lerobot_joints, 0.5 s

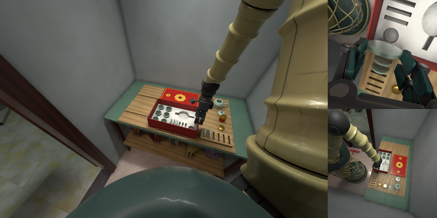R joints 150 10 -15 131 4 -28 -79, 497 -347 183, -15 10 -98, 83 -52 -18, 62. Torso joints 644. Base. Head -14 47. Camera 128 -20 733, 67 -17 -73, -25 -97 0
{"j1.pos": 150.1, "j2.pos": 9.9, "j3.pos": -14.9, "j4.pos": 130.8, "j5.pos": 4.2, "j6.pos": -27.6, "j7.pos": -79.5, "grip.pos": 55, "t1.pos": 644.0, "forward.pos": 0.0, "left.pos": 0.0, "turn_left.pos": 0.0, "pan.pos": -14.3, "tilt.pos": 46.6}

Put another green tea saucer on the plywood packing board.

{"j1.pos": 151.7, "j2.pos": 17.1, "j3.pos": -26.7, "j4.pos": 132.4, "j5.pos": -2.4, "j6.pos": -25.1, "j7.pos": -86.9, "grip.pos": 48, "t1.pos": 643.5, "forward.pos": 0.0, "left.pos": 0.0, "turn_left.pos": 0.0, "pan.pos": -14.1, "tilt.pos": 46.6}
